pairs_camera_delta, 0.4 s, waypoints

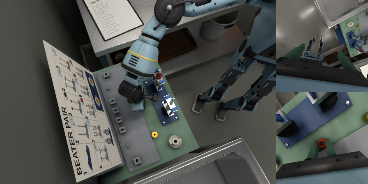R 26 60 860, 27 32 91, 2 94 -34, 25. L 488 27 380, 2 34 94, -94 -32 13, 110. Base. Camera 1629, -1 -34 -94

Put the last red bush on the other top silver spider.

R: position x=+16 y=-47 z=-144 rotation rx=-0.2 ry=+3.7 rz=+10.0 grip=-24 | L: position x=+0 y=+0 z=+0 | base forward=+0 left=+0 turn_left=+0.0
